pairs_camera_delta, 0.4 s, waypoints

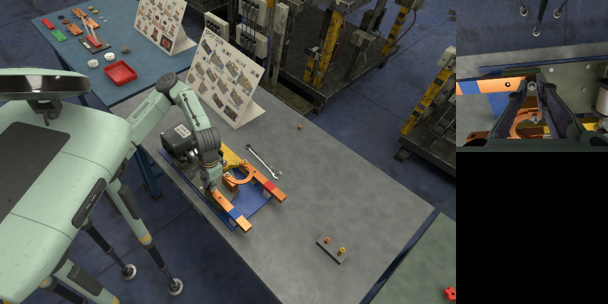R -63 118 1054, -1 62 78, -58 -64 50, 16. Base. Camera 1005, 0 -62 -79

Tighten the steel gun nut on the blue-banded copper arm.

position x=+0 y=-1 z=+1 rotation rx=-0.2 ry=+31.0 rz=+39.1 grip=-9 | base forward=+0 left=+0 turn_left=+0.0
